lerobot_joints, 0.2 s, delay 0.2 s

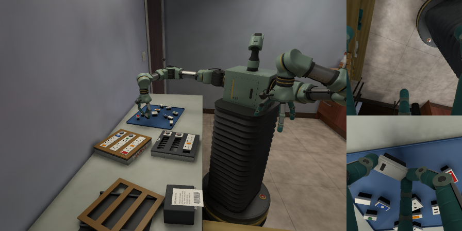R joints 93 73 -93 87 -125 110 -102, 455 -525 99, 0 -1 -100, -17 -99 1, 29, tips 0 -48 148, 7 7 144, -5 7 145. L joints 117 58 -82 121 -114 139 -74, 356 278 295, 0 0 -100, 0 -100 0, 142, tips 0 82 147, 71 -41 147, -71 -41 147. Torso joints 325. Base. Camera 1161 496 658, -62 -65 -43, -72 70 -1
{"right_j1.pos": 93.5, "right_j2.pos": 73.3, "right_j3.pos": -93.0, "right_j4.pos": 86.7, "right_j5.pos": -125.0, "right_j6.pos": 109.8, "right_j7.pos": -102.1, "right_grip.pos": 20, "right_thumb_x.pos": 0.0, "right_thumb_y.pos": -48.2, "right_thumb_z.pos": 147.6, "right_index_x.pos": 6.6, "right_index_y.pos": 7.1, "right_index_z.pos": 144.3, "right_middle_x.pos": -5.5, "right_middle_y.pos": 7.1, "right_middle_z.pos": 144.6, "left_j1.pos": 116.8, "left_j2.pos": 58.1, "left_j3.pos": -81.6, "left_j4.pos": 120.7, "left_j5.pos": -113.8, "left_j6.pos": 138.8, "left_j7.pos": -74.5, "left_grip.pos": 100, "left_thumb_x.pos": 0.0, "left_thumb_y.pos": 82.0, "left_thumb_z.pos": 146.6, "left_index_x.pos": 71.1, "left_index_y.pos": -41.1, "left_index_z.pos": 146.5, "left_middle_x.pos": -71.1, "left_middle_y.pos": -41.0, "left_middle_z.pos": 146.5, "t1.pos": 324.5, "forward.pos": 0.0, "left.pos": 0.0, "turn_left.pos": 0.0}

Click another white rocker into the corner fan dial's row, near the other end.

{"right_j1.pos": 90.8, "right_j2.pos": 69.0, "right_j3.pos": -89.6, "right_j4.pos": 90.7, "right_j5.pos": -126.7, "right_j6.pos": 111.1, "right_j7.pos": -74.0, "right_grip.pos": 9, "right_thumb_x.pos": 0.0, "right_thumb_y.pos": -26.9, "right_thumb_z.pos": 143.6, "right_index_x.pos": -3.0, "right_index_y.pos": -3.0, "right_index_z.pos": 136.6, "right_middle_x.pos": 5.7, "right_middle_y.pos": -3.8, "right_middle_z.pos": 135.9, "left_j1.pos": 116.8, "left_j2.pos": 58.1, "left_j3.pos": -81.6, "left_j4.pos": 120.8, "left_j5.pos": -113.8, "left_j6.pos": 138.8, "left_j7.pos": -74.4, "left_grip.pos": 100, "left_thumb_x.pos": 0.0, "left_thumb_y.pos": 82.0, "left_thumb_z.pos": 146.6, "left_index_x.pos": 71.1, "left_index_y.pos": -41.1, "left_index_z.pos": 146.5, "left_middle_x.pos": -71.1, "left_middle_y.pos": -41.0, "left_middle_z.pos": 146.5, "t1.pos": 324.6, "forward.pos": -0.1, "left.pos": 0.0, "turn_left.pos": 0.0}
